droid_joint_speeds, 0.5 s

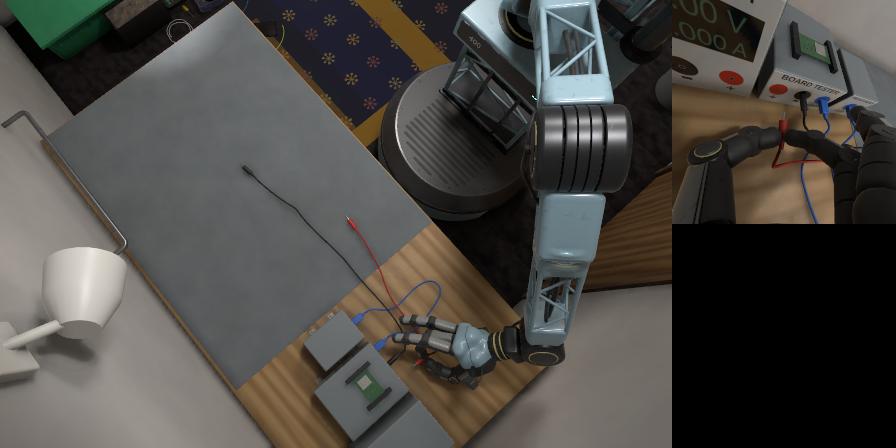R joints -31 59 20 95 87 -62 21, 738 397 52, 68 -36 -64, -10 -91 41, 3, tips 0 -16 159, 30 94 176, 0 11 161, -30 95 176. Torso joints 474. Camera 831 188 1207, -13 -14 -98, -74 67 0

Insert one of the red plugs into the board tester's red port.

[0.01, 0.01, -0.02, 0.00, -0.08, 0.06, -0.03, 1.00, 0.000, -0.011, 0.011, 0.000, -0.013, 0.006, 0.000, 0.016, 0.021, 0.000, -0.013, 0.005, 0.000]
